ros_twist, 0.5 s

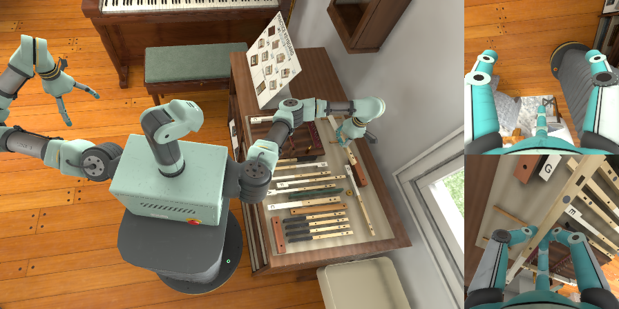R 400 -614 134, 1 0 -100, -34 94 0, 6, tips 0 -16 145, 5 7 142, -5 7 142. L 289 454 300, 0 0 -100, 64 -77 0, 142, tips 0 82 147, 71 -41 147, -71 -41 147. Base. Camera -248 -160 1082, 47 2 -88, 13 -99 5

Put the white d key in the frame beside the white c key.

right_twist: {linear: {x: 0.010, y: 0.015, z: 0.001}, angular: {x: 0.00, y: 0.00, z: 0.11}}
right_gripper: {position: 0.012}
right_thumb: {thumb_x: 0.000, thumb_y: 0.000, thumb_z: 0.000}
right_index: {index_x: 0.000, index_y: 0.000, index_z: 0.000}
right_middle: {middle_x: 0.000, middle_y: 0.000, middle_z: 0.000}
left_twist: {linear: {x: 0.000, y: 0.000, z: 0.000}, angular: {x: 0.00, y: 0.00, z: 0.00}}
left_gripper: {position: 0.142}
left_thumb: {thumb_x: 0.000, thumb_y: 0.000, thumb_z: 0.000}
left_index: {index_x: 0.000, index_y: 0.000, index_z: 0.000}
left_middle: {middle_x: 0.000, middle_y: 0.000, middle_z: 0.000}
cmd_vel: {linear: {x: 0.000, y: 0.000}, angular: {z: 0.000}}
